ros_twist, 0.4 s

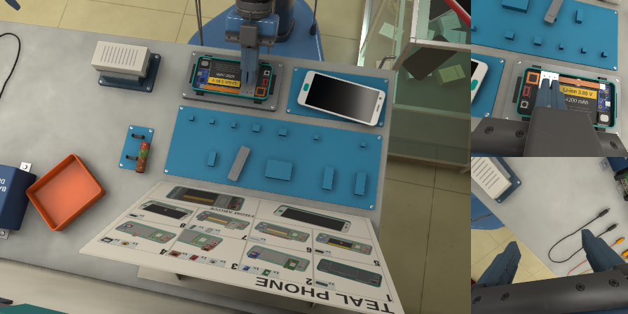R 520 -272 1046, 8 5 -100, 97 -25 7, 94. L 377 166 886, 64 15 -76, 23 -97 0, 2. Base. Camera 698 357 1620, -20 -19 -96, -41 91 -9

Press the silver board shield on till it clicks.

right_twist: {linear: {x: 0.000, y: 0.000, z: 0.000}, angular: {x: 0.00, y: 0.00, z: 0.00}}
right_gripper: {position: 0.094}
left_twist: {linear: {x: 0.000, y: 0.000, z: -0.006}, angular: {x: 0.00, y: 0.00, z: 0.00}}
left_gripper: {position: 0.006}
cmd_vel: {linear: {x: 0.000, y: 0.000}, angular: {z: 0.000}}
